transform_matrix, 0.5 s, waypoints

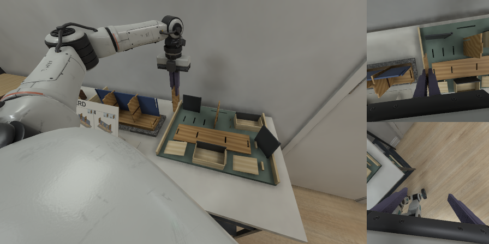R 330 -380 1121, 0 0 -100, -42 -91 0, 128. L 507 460 1014, 1 0 -100, 47 -88 0, 5. Base. Head 43 45. Camera 130 56 1364, 52 48 -71, 68 -73 0
right matrix: 0.906 -0.423 -0.001 0.330 -0.423 -0.906 0.001 -0.380 -0.002 -0.001 -1.000 1.121; gripper: 0.128
left matrix: 0.882 0.471 0.008 0.507 0.471 -0.882 0.005 0.460 0.009 -0.001 -1.000 1.014; gripper: 0.005
base: 0.000 0.000 0.000
head: 0.751 0.784

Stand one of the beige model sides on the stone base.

right matrix: 0.906 -0.423 -0.001 0.330 -0.423 -0.906 0.000 -0.380 -0.001 0.000 -1.000 1.121
left matrix: 0.882 0.471 -0.002 0.410 0.471 -0.882 0.003 0.531 -0.001 -0.003 -1.000 1.102; gripper: 0.000
head: 0.749 0.784
